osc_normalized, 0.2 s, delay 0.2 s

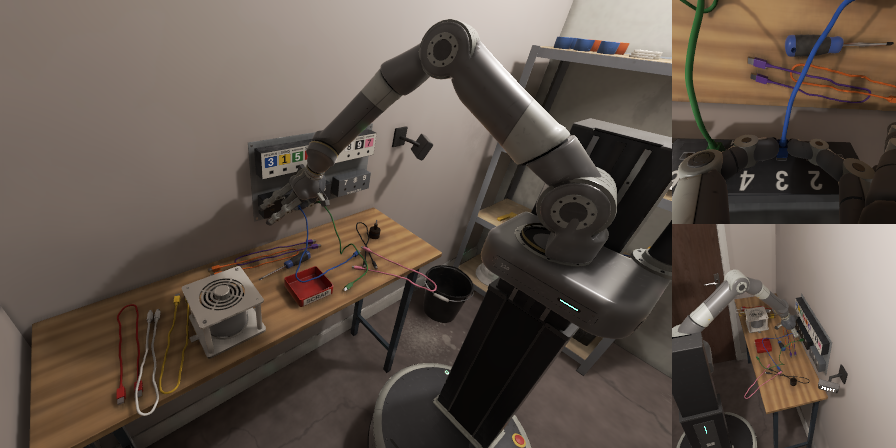R 277 -679 984, 5 -42 -91, 100 3 5, 9, tips 0 -18 156, 30 127 155, 0 14 160, -30 126 156. Base. Camera 784 146 1562, -53 -64 -55, -80 60 7

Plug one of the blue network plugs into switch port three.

[0.000, 0.000, 0.000, 0.000, 0.000, 0.000, 1.00, 0.000, 0.000, 0.000, 0.000, 0.000, 0.000, 0.000, 0.000, 0.000, 0.000, 0.000, 0.000, 0.000, 0.000, 0.000]
